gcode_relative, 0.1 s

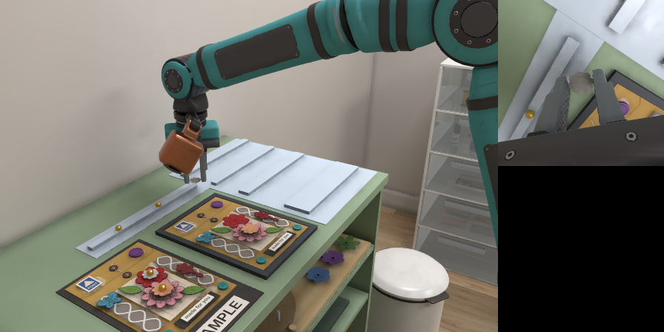R 776 -141 38, 0 0 -100, -83 -56 0, 26. Camera 290 671 494, 36 -83 -42, -92 -39 -2

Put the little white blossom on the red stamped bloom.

G91 G1 X-15.9 Y10.6 Z1.3 A0.0 B0.0 C0.0 S20.2
